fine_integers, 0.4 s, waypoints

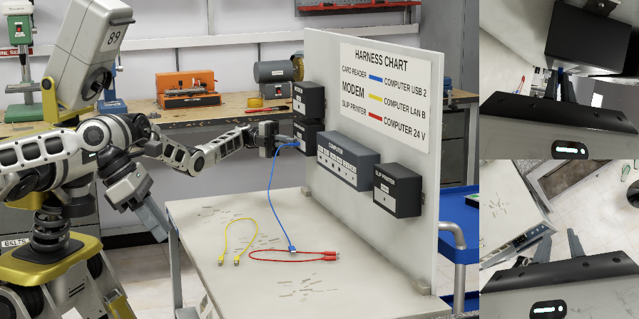R 458 -287 1073, 49 20 -85, 37 -93 0, 31. L 317 698 998, 94 -33 0, 0 1 100, 8. Base. Camera 1121 -1313 1514, -43 87 -25, 90 43 -4
45789,-28663,107339,-28721,-5574,-8235,3135,31700,69780,99820,13442,9667,9516,791,0,0,0

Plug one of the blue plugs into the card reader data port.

45790,-28700,107317,-28721,-5574,-8234,3135,31613,69674,99722,13457,9651,9496,3091,-14,-14,2
